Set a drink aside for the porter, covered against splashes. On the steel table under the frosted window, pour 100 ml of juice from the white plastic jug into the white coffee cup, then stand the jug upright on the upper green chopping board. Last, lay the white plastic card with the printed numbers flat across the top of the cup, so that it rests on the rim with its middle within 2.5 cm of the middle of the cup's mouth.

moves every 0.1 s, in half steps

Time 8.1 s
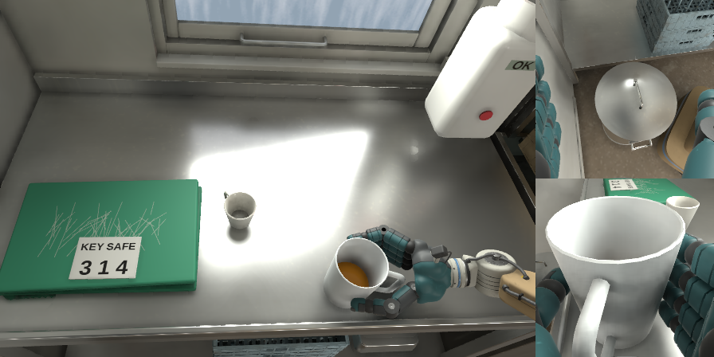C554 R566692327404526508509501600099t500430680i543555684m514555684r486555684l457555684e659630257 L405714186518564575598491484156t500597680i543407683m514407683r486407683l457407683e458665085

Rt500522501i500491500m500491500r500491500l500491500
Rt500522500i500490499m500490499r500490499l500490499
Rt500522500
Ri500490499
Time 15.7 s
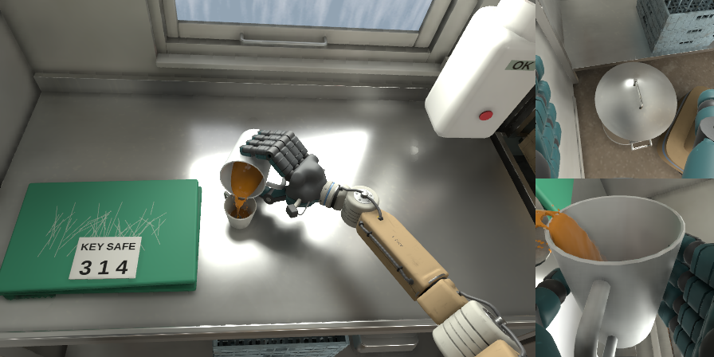C554 R507679389413507548507404528097t500431680i543554683m514554683r486554683l457554683e599657283 L405714186518564575598491484156t500597680i543407683m514407683r486407683l457407683e458665084

R499492496507500498500
R500492494
hold
hold
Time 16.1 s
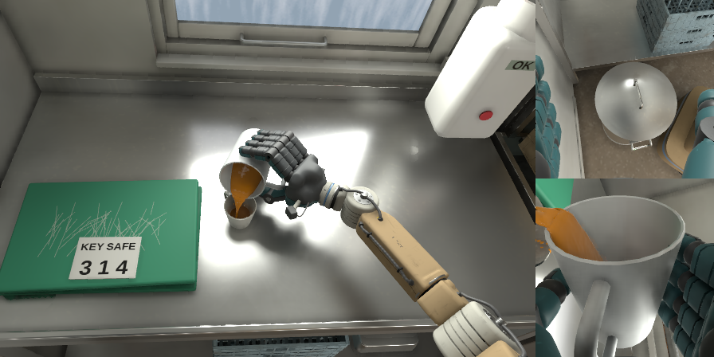C554 R507679389413507548506403525097t500431680i543554683m514554683r486554683l457554683e600657282 L405714186518564575598491484156t500597680i543407683m514407683r486407683l457407683e458665084

hold
hold
hold
hold
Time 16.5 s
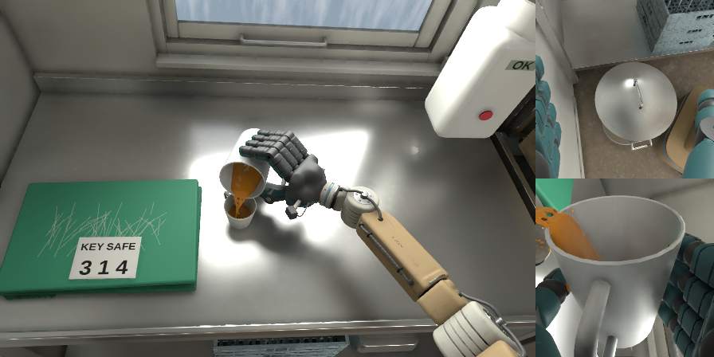C554 R507679389413507548506404525097t500431680i543554683m514554683r486554683l457554683e600657282 L405714186518564575598491484156t500597680i543407683m514407683r486407683l457407683e458665084

hold
hold
hold
hold
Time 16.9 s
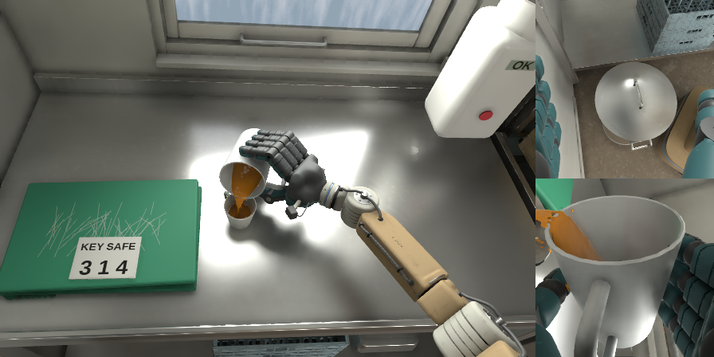C554 R507679389413507548506404525097t500431680i543554683m514554683r486554683l457554683e600657282 L405714186518564575598491484156t500597680i543407683m514407683r486407683l457407683e458665084

hold
hold
hold
R499494496503500499500
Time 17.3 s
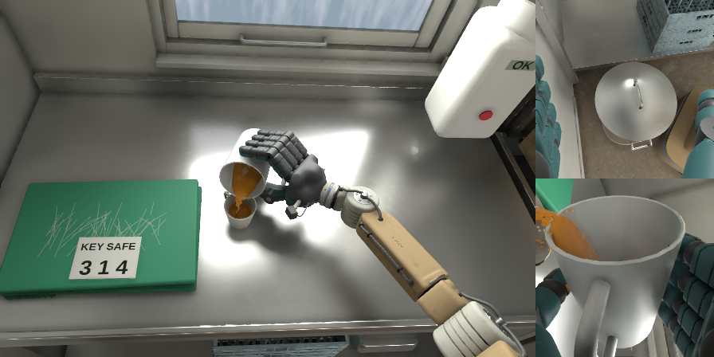C554 R507679389413507548506403525097t500431680i543554683m514554683r486554683l457554683e600657282 L405714186518564575598491484156t500597680i543407683m514407683r486407683l457407683e458665084

R499492496504500499500
hold
hold
hold
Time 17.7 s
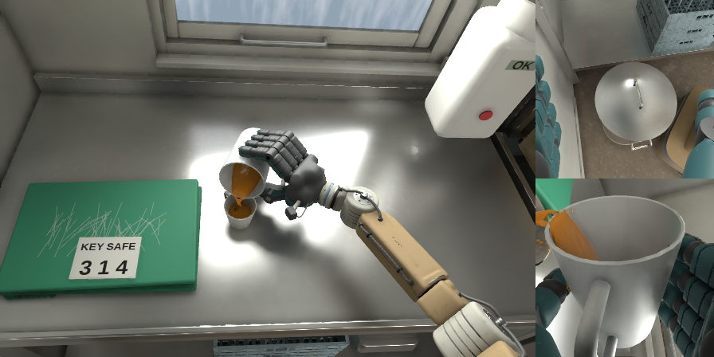C554 R507679389413506548506403524097t500431680i543554683m514554683r486554683l457554683e600657282 L405714186518564575598491484156t500597680i543407683m514407683r486407683l457407683e458665084

hold
hold
hold
R501494496
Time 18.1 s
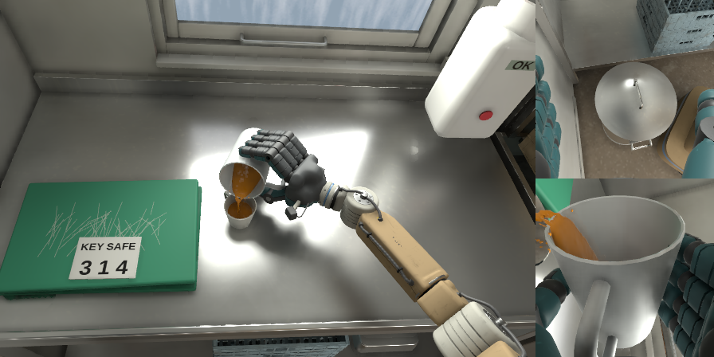C554 R507679389413506548506403524097t500431680i543554683m514554683r486554683l457554683e600657282 L405714186518564575598491484156t500597680i543407683m514407683r486407683l457407683e458665084

hold
hold
hold
hold
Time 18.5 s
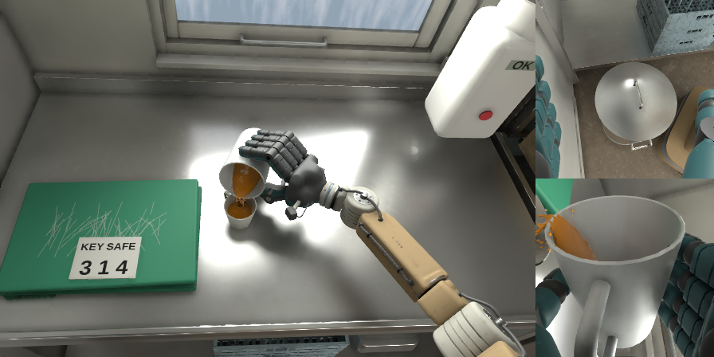C554 R507679389413506548506403524097t500431680i543554683m514554683r486554683l457554683e600657282 L405714186518564575598491484156t500597680i543407683m514407683r486407683l457407683e458665084

hold
hold
R501494496503500499500
hold
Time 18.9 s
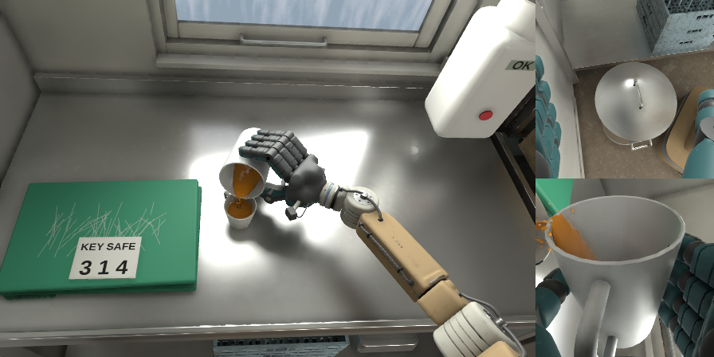C554 R507679389413506548506403523097t500431680i543554683m514554683r486554683l457554683e600657282 L405714186518564575598491484156t500597680i543407683m514407683r486407683l457407683e458665084

hold
hold
hold
hold
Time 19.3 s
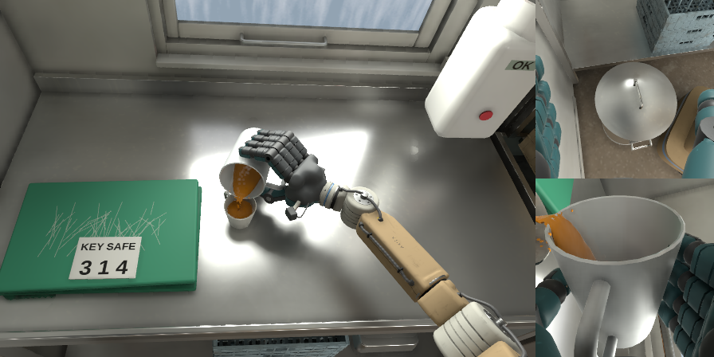C554 R507679389413506548506403523097t500431680i543554683m514554683r486554683l457554683e600657282 L405714186518564575598491484156t500597680i543407683m514407683r486407683l457407683e458665084

hold
hold
hold
hold
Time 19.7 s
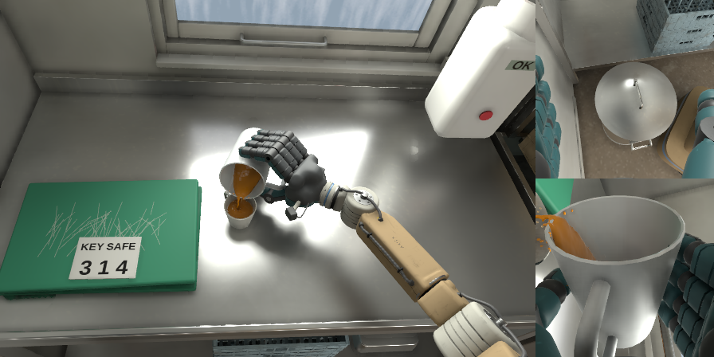C554 R507679389413506548506403523097t500431680i543554683m514554683r486554683l457554683e600657282 L405714186518564575598491484156t500597680i543407683m514407683r486407683l457407683e458665084

hold
hold
R501496498495500503500
R502498501488500504500
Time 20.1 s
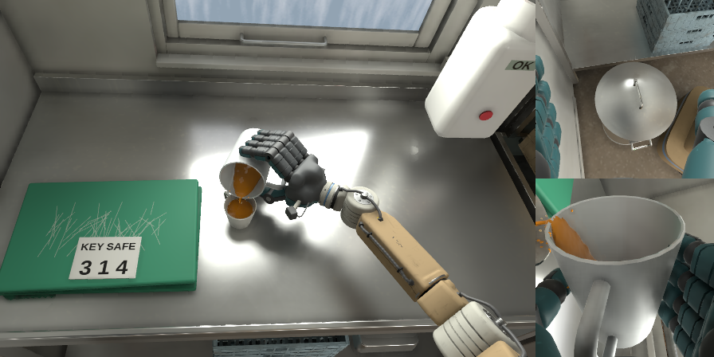C554 R507679389413507548507404526097t500431680i543554683m514554683r486554683l457554683e600657282 L405714186518564575598491484156t500597680i543407683m514407683r486407683l457407683e458665084

R503500505482500504500
R504498508479500506500
R503496505482500504500
R504498501487500502500
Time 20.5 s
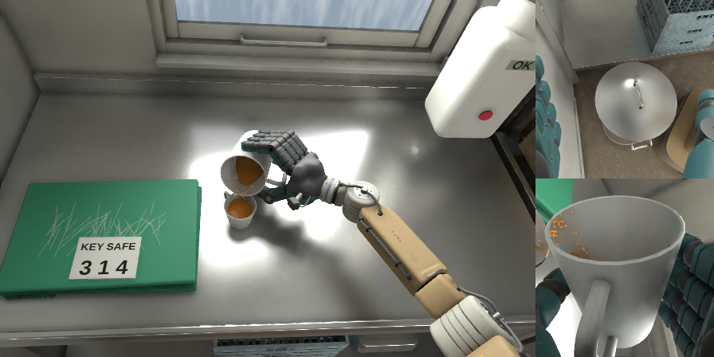C554 R508680391412511547510409540097t500431680i543554683m514554683r486554683l457554683e598655284 L405714186518564575598491484156t500597680i543407683m514407683r486407683l457407683e458665084

R503496499491500503500
R503496499491500503500
R500494500491500503500
R501494503491500501500
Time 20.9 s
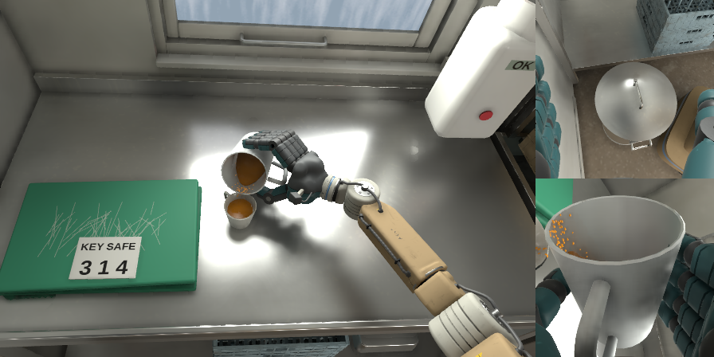C554 R508680391412512546512412547097t500431680i543554683m514554683r486554683l457554683e597654285 L405714186518564575598491484156t500597680i543407683m514407683r486407683l457407683e458665084

hold
hold
hold
hold
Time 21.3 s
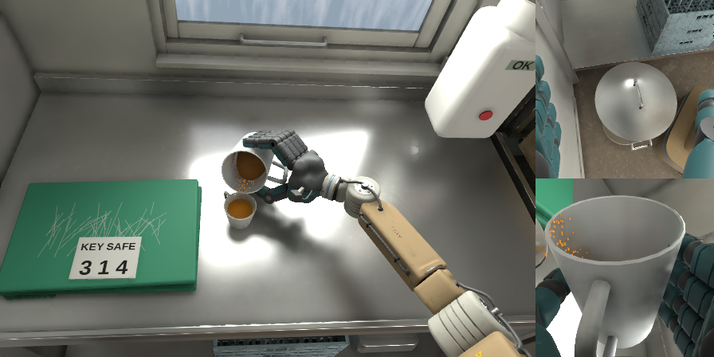C554 R508680392412513545512413548097t500431680i543554683m514554683r486554683l457554683e597653286 L405714186518564575598491484156t500597680i543407683m514407683r486407683l457407683e458665084

hold
hold
hold
hold
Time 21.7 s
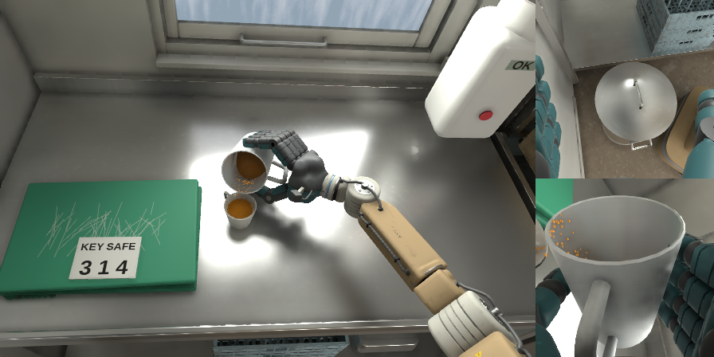C554 R508680392412513545512413548097t500431680i543554683m514554683r486554683l457554683e597653286 L405714186518564575598491484156t500597680i543407683m514407683r486407683l457407683e458665084

hold
hold
hold
hold
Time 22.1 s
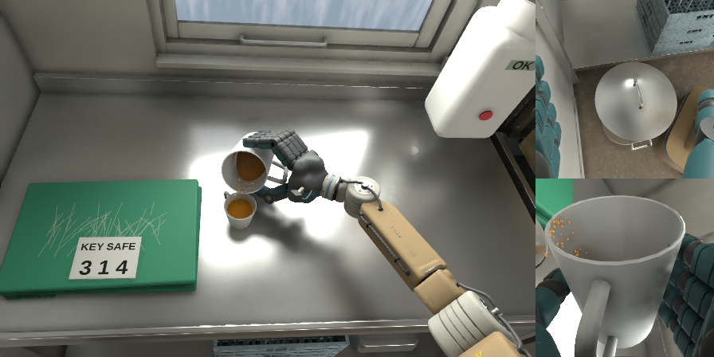C554 R508680392412513545512413548097t500431680i543554683m514554683r486554683l457554683e597653286 L405714186518564575598491484156t500597680i543407683m514407683r486407683l457407683e458665084

hold
hold
hold
R501492498495500503500
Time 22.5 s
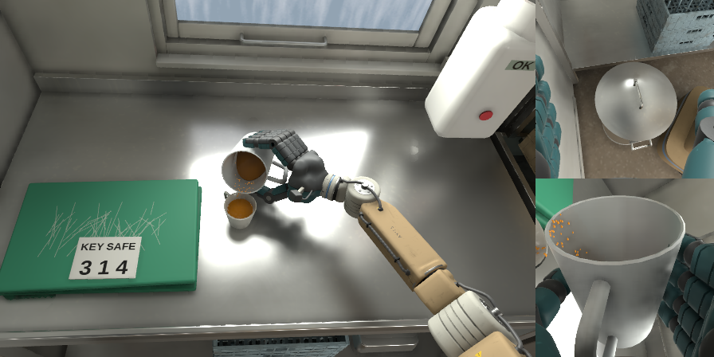C554 R508680392412513545512413548097t500431680i543554683m514554683r486554683l457554683e597653286 L405714186518564575598491484156t500597680i543407683m514407683r486407683l457407683e458665084

R502488501490500505500
R500482506485502508500
R495476509480504510500
R484466511478506516500
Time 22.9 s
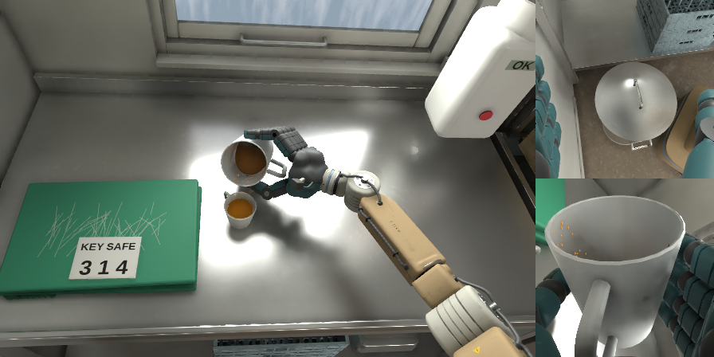C554 R507677394412513545519422560097t500431680i543554683m514554683r486554683l457554683e595652287 L405714186518564575598491484156t500597680i543407683m514407683r486407683l457407683e458665084

R473460512480510521500
R458458507485516525500
R445462500491520527500
R437470494491520527500
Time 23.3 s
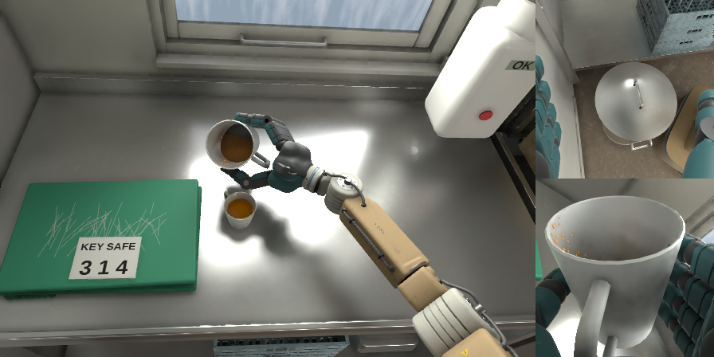C554 R497670396416502554540435564097t500431680i543554683m514554683r486554683l457554683e590653287 L405714186518564575598491484156t500597680i543407683m514407683r486407683l457407683e458665084

R430478489489520528500
R424486483485520527500
R418494479482520523500
R417498472478518520500
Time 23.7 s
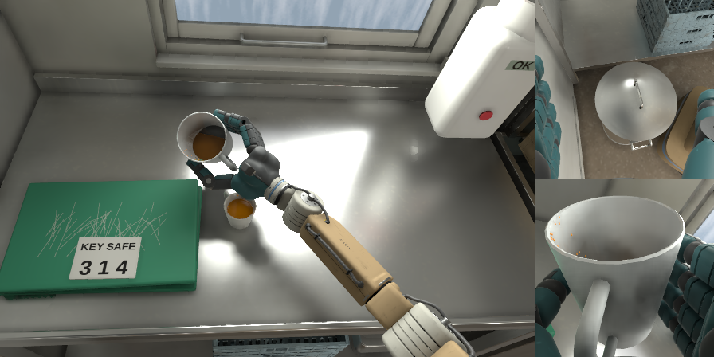C554 R480669394425496566560453565097t500431680i543554683m514554683r486554683l457554683e578659282 L405714186518564575598491484156t500597680i543407683m514407683r486407683l457407683e458665084

R414500467477516518500
R412504460473514516500
R412504456470512513500
R419500454469510511500
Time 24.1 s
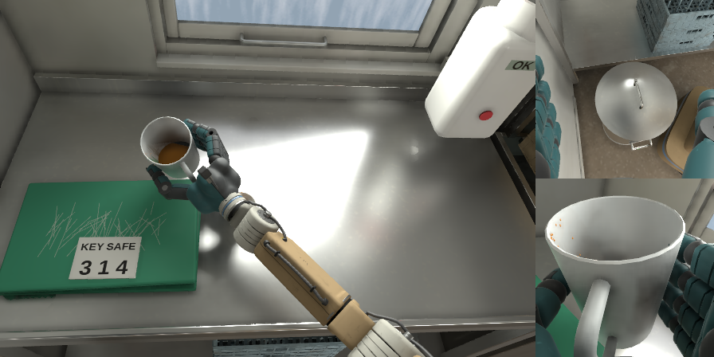C554 R460671386433503574571474566097t500431680i543554683m514554683r486554683l457554683e564662276 L405714186518564575598491484156t500597680i543407683m514407683r486407683l457407683e458665084

R424494451468508508500
R430496451466506506500
R438496452467502504500
R451512456472500501500
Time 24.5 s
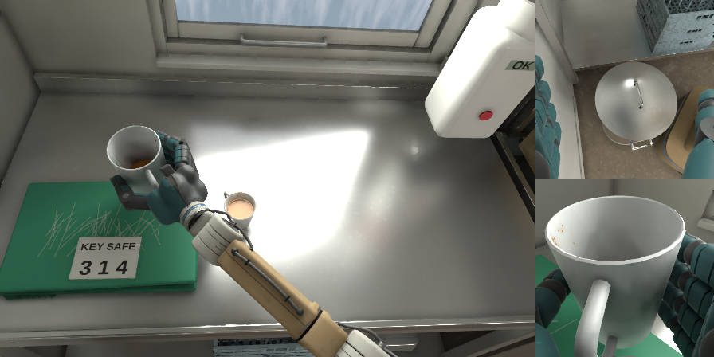C554 R445672375435519574574494567097t500431680i543554683m514554683r486554683l457554683e552662271 L405714186518564575598491484156t500597680i543407683m514407683r486407683l457407683e458665084

R465528465477498501500
R484534480485498499500
R497530491
R503526497
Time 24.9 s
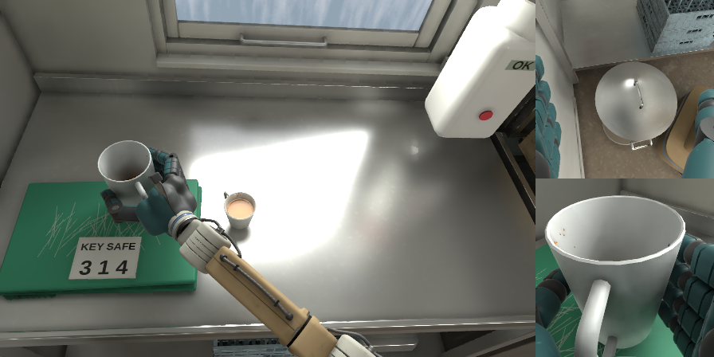C554 R441680371435526571574499568097t500431680i543554683m514554683r486554683l457554683e548661269 L405714186518564575598491484156t500597680i543407683m514407683r486407683l457407683e458665084

R505518497
R503506497
hold
hold
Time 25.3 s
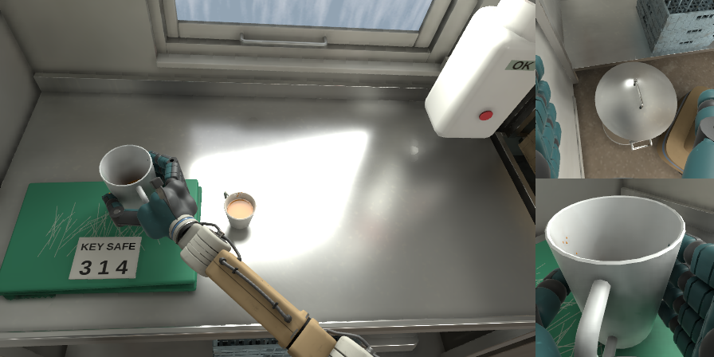C554 R441682371435526571573499568097t500431680i543554683m514554683r486554683l457554683e548662269 L405714186518564575598491484156t500597680i543407683m514407683r486407683l457407683e458665084

R504494499497500501500
hold
hold
hold
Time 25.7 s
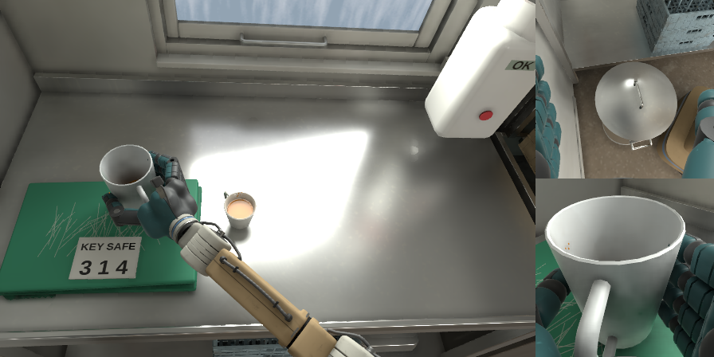C554 R441682371434526571573500568097t500431680i543554683m514554683r486554683l457554683e548661269 L405714186518564575598491484156t500597680i543407683m514407683r486407683l457407683e458665084

hold
R506496502
R508496503
hold
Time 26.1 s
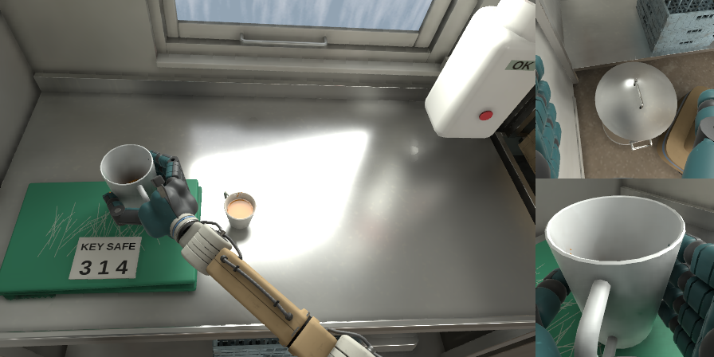C554 R441682371434526571573500568097t500431680i543554683m514554683r486554683l457554683e548661269 L405714186518564575598491484156t500597680i543407683m514407683r486407683l457407683e458665084

hold
hold
R504496499
R504498499
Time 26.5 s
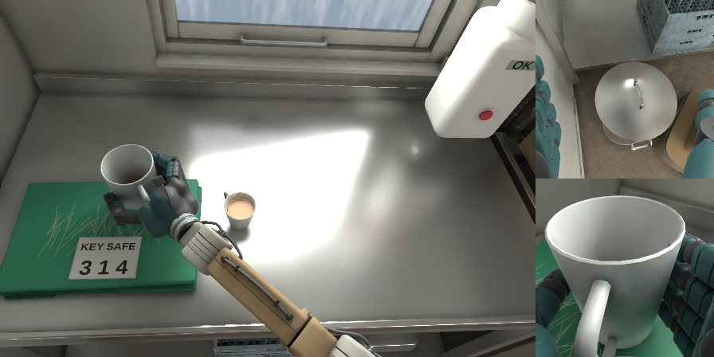C554 R441682371434526571573500568097t500431680i543554683m514554683r486554683l457554683e548661269 L405714186518564575598491484156t500597680i543407683m514407683r486407683l457407683e458665084

R504500499
R504500499
R504502499
R504502499
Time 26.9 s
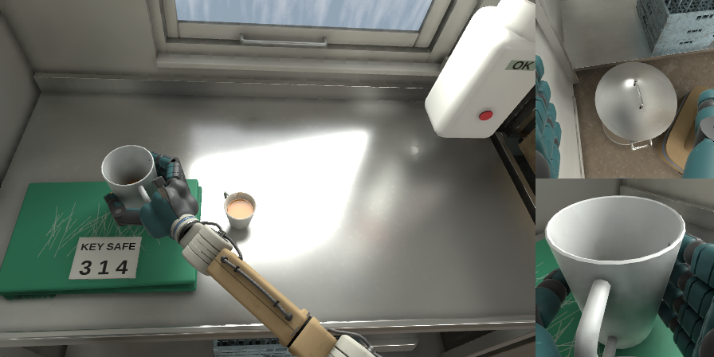C554 R441683372434526571573500568097t500431680i543554683m514554683r486554683l457554683e548661269 L405714186518564575598491484156t500597680i543407683m514407683r486407683l457407683e458665084

R505502497
R504496499
hold
hold
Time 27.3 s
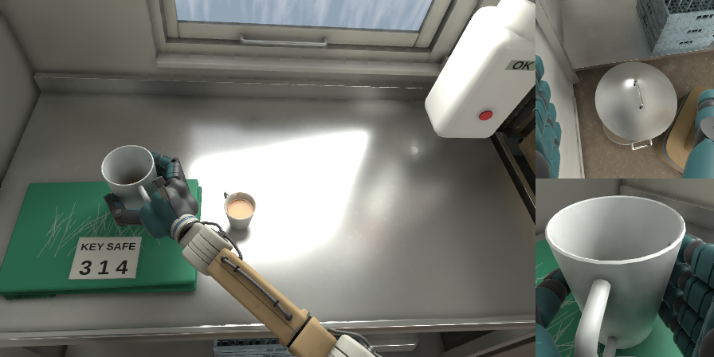C554 R441683372434526571573501568097t500431680i543554683m514554683r486554683l457554683e548661269 L405714186518564575598491484156t500597680i543407683m514407683r486407683l457407683e458665084

hold
hold
hold
Rt500521501
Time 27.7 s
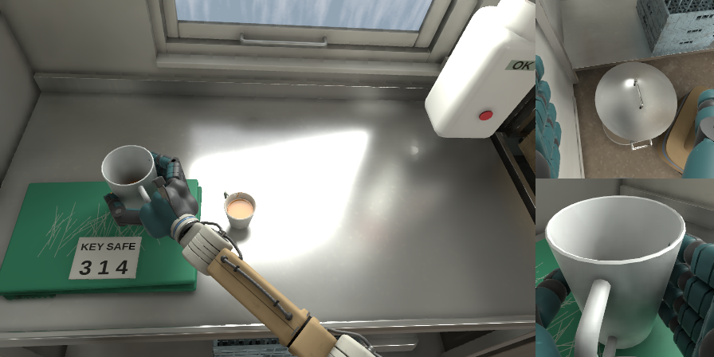C554 R441683372434526571573501568097t500431680i543554683m514554683r486554683l457554683e548661269 L405714186518564575598491484156t500597680i543407683m514407683r486407683l457407683e458665084

Rt500509501i500496500m500496500r500496500l500496500
Rt500499500i500501500m500501500r500501500l500501500
Rt500499500i500501500m500501500r500501500l500501500
Rt500499500i500502500m500502500r500502500l500502500
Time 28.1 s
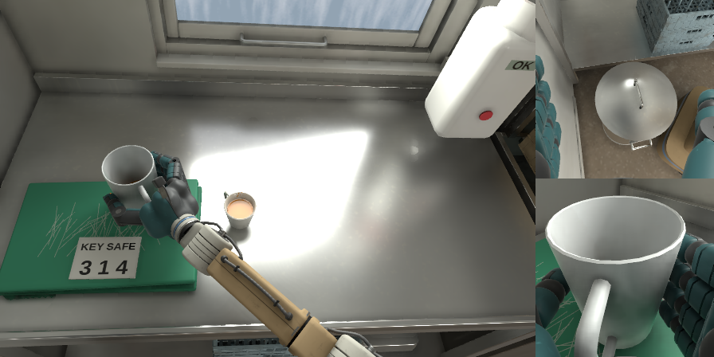C554 R442683372434526571573500568101t500429680i543555683m514555683r486555683l457555683e548661269 L405714186518564575598491484156t500597680i543407683m514407683r486407683l457407683e458665084

Rt500498500i500502500m500502500r500502500l500502500
Rt500497500i500504500m500504500r500504500l500504500
Rt500490500i500514500m500514500r500514500l500514500
Rt500489500i500517499m500516500r500516500l500516500
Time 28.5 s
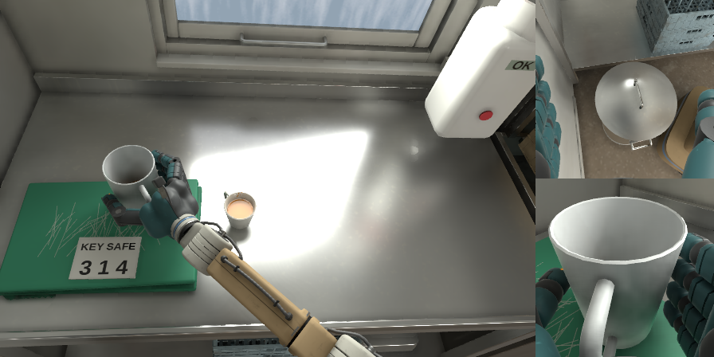C554 R441683372434526571573500568115t500424680i543564684m514564684r486564684l457564684e548661269 L405714186518564575598491484156t500597680i543407683m514407683r486407683l457407683e458665084

Rt500493500i500514500
Rt500498500i500507500
Rt500502500i500502500
Rt500503500i500501500m500501500r500501500l500501500
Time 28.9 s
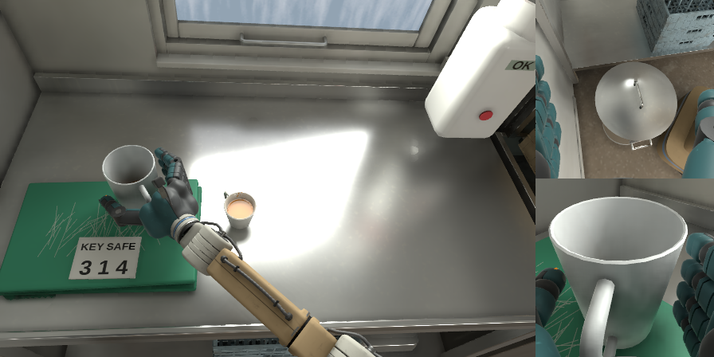C554 R441683372434526571573500568127t500420680i543573684m514573684r486573684l457573684e548661269 L405714186518564575598491484156t500597680i543407683m514407683r486407683l457407683e458665084

Rt500503500
hold
R505494497
hold
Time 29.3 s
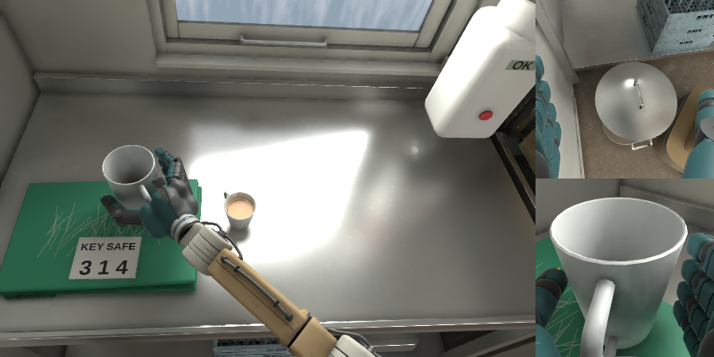C554 R442683371434526571573500568125t500423680i543573684m514573684r486573684l457573684e548661269 L405714186518564575598491484156t500597680i543407683m514407683r486407683l457407683e458665084

hold
hold
hold
R512488489
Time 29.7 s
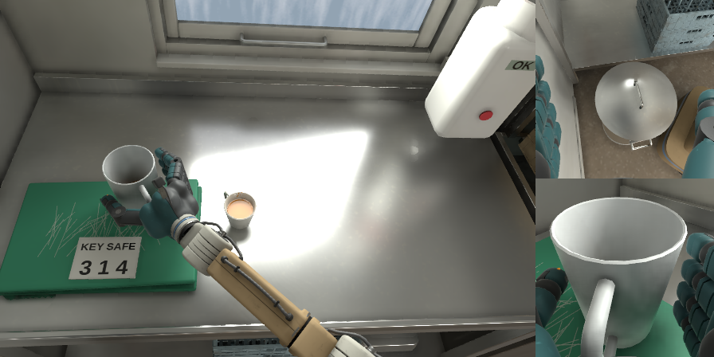C554 R442683371434526571573500568125t500423680i543573684m514573684r486573684l457573684e548661269 L405714186518564575598491484156t500597680i543407683m514407683r486407683l457407683e458665084

R524476479
R538462462
R545450448500498500500
R546448433499496497500
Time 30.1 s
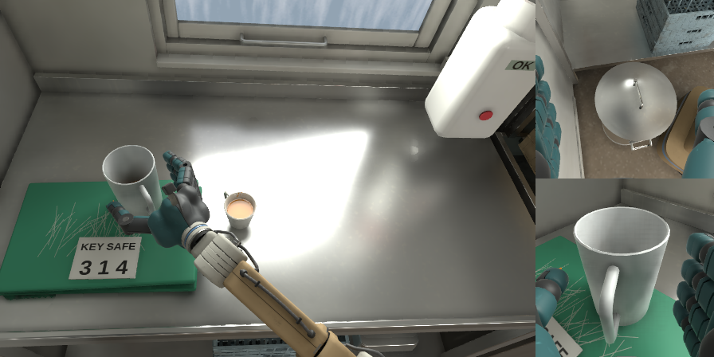C554 R450675361434527570573500568125t500423680i543574684m514574684r486574684l457574684e557669265 L405714186518564575598490484156t500597680i543407683m514407683r486407683l457407683e458665084

R541448423497492495500
R531456413494488492500
R521464406493484489500
R508474401492482487500
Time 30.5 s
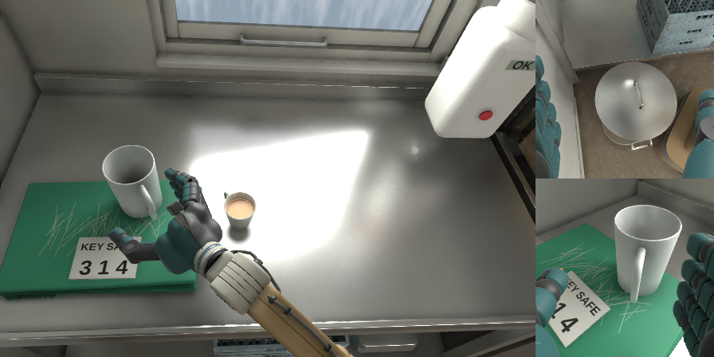C554 R456667342430535563566498575125t500423680i543574684m514574684r486574684l457574684e565676258 L405714186518564575598491484156t500597680i543407683m514407683r486407683l457407683e458665084

R493484403489478484500
R469500411487476481500
R447516425486474480500
R428530444486474480500
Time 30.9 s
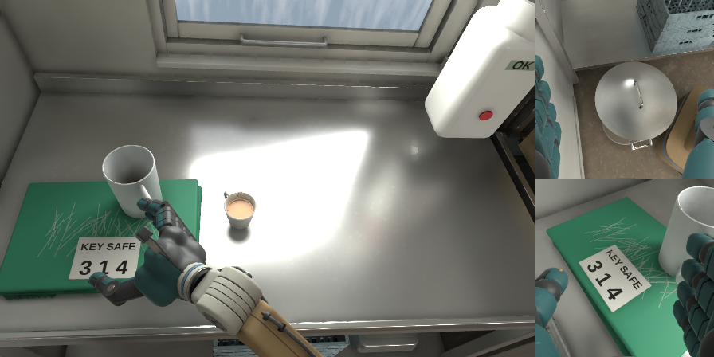C554 R447669323427550547552496585125t500423680i543574684m514574684r486574684l457574684e559677253 L405714185518564575598491484156t500597680i543407683m514407683r486407683l457407683e458665085

R417540464487474481500
R415546478489476484500
R416546487488478485500
R422544495490482486500
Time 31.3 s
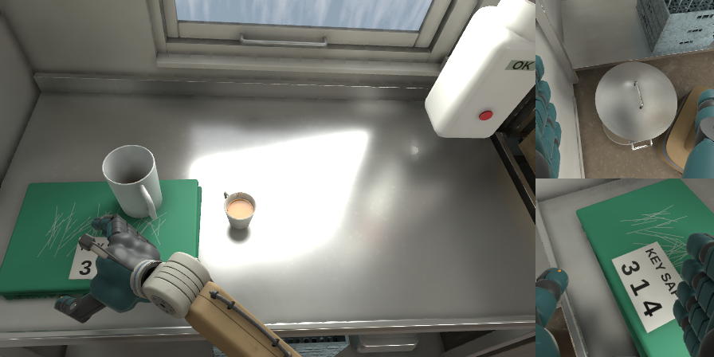C554 R428680319428562530537498593125t500423680i543574684m514574684r486574684l457574684e544668256 L405714186518564575598491484156t500597680i543407683m514407683r486407683l457407683e458665084

R429538499493486489500
R448528499494488492500
R466518499496492494500
R487506500
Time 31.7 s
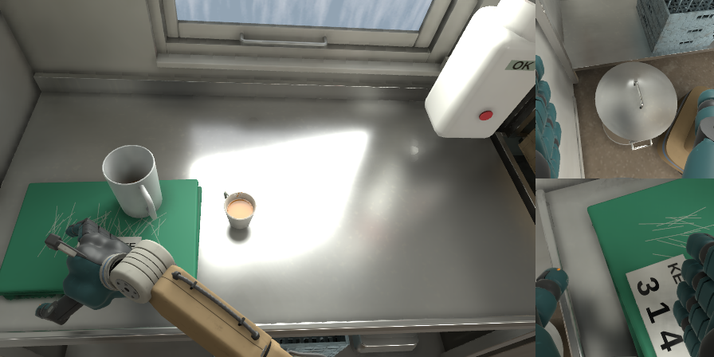C554 R416687319430568522529500596125t500423680i543574684m514574684r486574684l457574684e534658261 L405714186518564575598491484156t500597680i543407683m514407683r486407683l457407683e458665084

hold
R504496499
hold
hold
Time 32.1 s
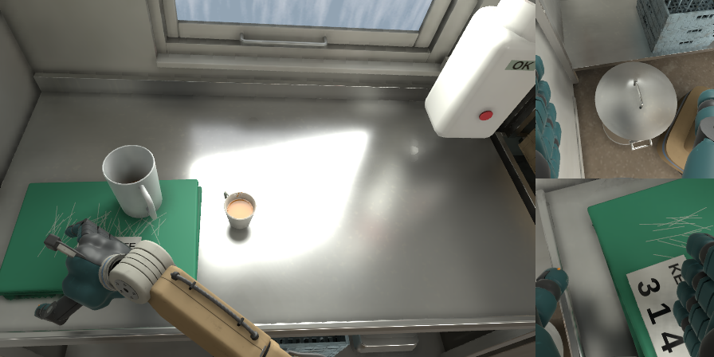C554 R417687319430568522530500595125t500423680i543574684m514574684r486574684l457574684e533658261 L405714185518564575598491484156t500597680i543407683m514407683r486407683l457407683e458665084

R501498498
R500502494
R502504494
R503504497
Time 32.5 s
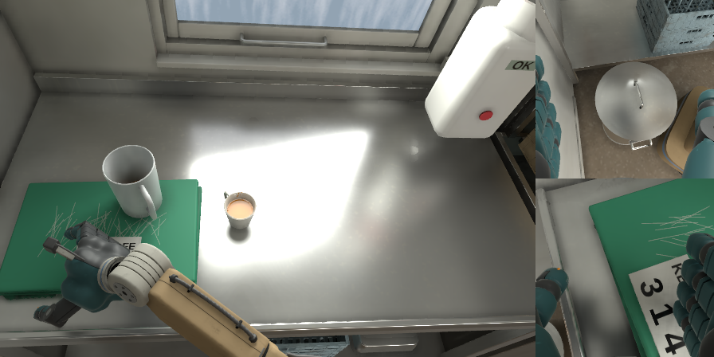C554 R416688318430568522530500595125t500423680i543574684m514574684r486574684l457574684e533658260 L405714186518564575598491484156t500597680i543407683m514407683r486407683l457407683e458665084

R504504499
R504504499
R503504499
R503502499
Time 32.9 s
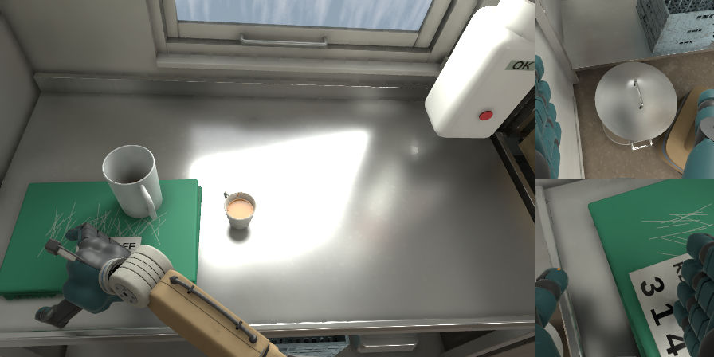C554 R416690318430568522530500595125t500423680i543574684m514574684r486574684l457574684e533658260 L405714186518564575598491484156t500597680i543407683m514407683r486407683l457407683e458665084

R504502499
R504502499
R504502499
R504502499
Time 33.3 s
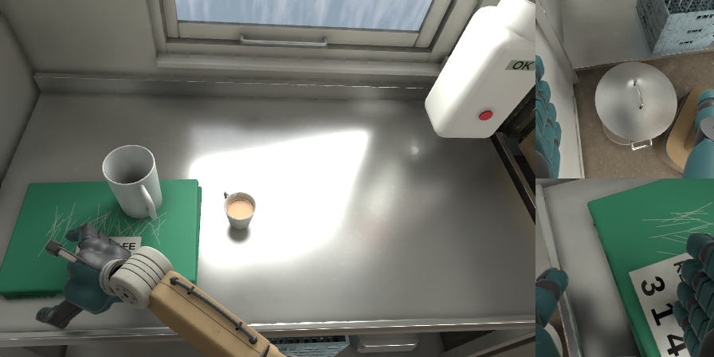C554 R416690318430567522530500595125t500423680i543574684m514574684r486574684l457574684e533659260 L405714186518564575598491484156t500597680i543407683m514407683r486407683l457407683e458665084

R504504499
R504496499
hold
hold
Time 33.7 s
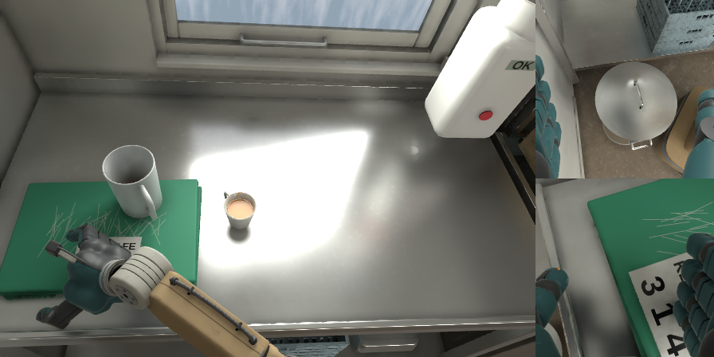C554 R416690318430568522530500595125t500423680i543574684m514574684r486574684l457574684e533659260 L405714186518564575598491484156t500597680i543407683m514407683r486407683l457407683e458665084

hold
hold
hold
R503500499
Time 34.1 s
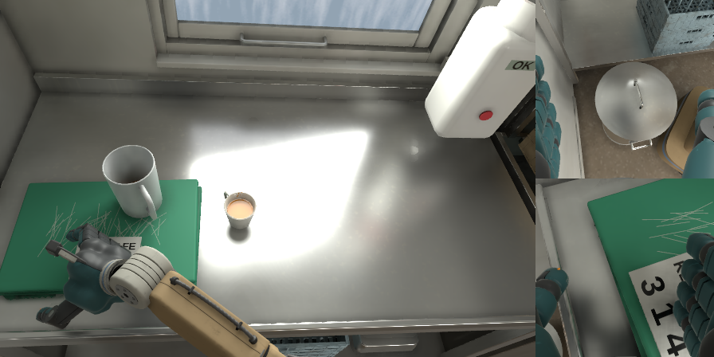C554 R416690318430568522530500595125t500423680i543574684m514574684r486574684l457574684e533659260 L405714186518564575598491484156t500597680i543407683m514407683r486407683l457407683e458665084

R504502499
R515502499499498497500
R528502497497496495500
R544502496496496494500
